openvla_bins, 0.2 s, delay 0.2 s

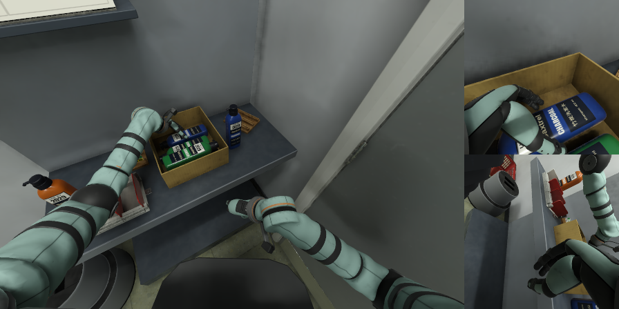R 21 177 572, 8 33 94, -95 -26 17, 15, tips 12 26 104, 18 53 105, 4 53 105. L -210 -93 771, 61 44 67, 47 49 -74, 69, tips 13 2 104, 18 -80 106, 4 -80 105. Base. Head 1 48. Camera 1420, 0 -62 -79

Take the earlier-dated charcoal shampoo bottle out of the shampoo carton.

128 128 128 128 128 128 47 128 128 128 128 128 128 128 128 128 129 129 130 128 128 128 168 128 125 128 128 131 128 128 131 128 128 128 128 128 128
